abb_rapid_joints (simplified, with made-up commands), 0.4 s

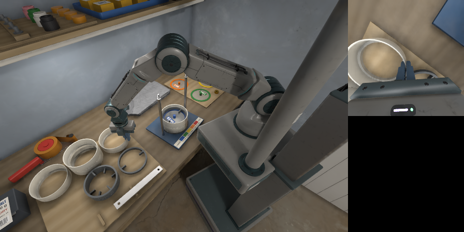R joints -62 59 -5 81 8 41 84, 370 513 47, -1 0 -100, -51 -86 1, 2. Torso joints 595. Base. Camera -195 511 736, 62 -30 -73, -47 -88 -3
MoveAbsJ [-62.1,58.7,-5.4,80.9,7.8,41.1,83.7], v10, fine, tool0;
g_MoveTo 2.5;
Set_torso [595.0];
Set_base [0.0,0.0,0.0];

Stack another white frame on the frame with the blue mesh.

MoveAbsJ [-59.9,50.3,-5.8,88.3,7.3,42.3,81.2], v150, fine, tool0;
g_MoveTo 0.0;
